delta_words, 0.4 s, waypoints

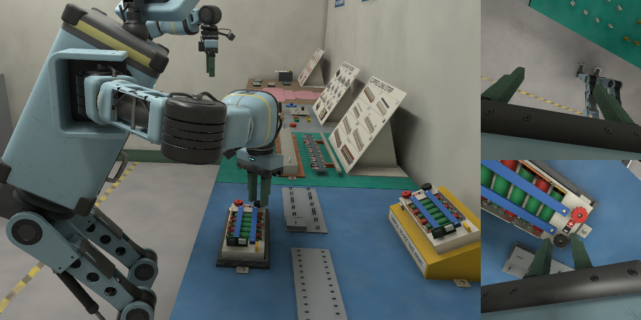R 51 405 900, 0 100 0, -66 0 75, 29. L -113 186 1604, 0 100 0, 16 0 -99, 110. Base. Camera 1257, 1 32 95, 100 -2 0

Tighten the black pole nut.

R right 0 cw 30 close 19 L right 0 B500500500
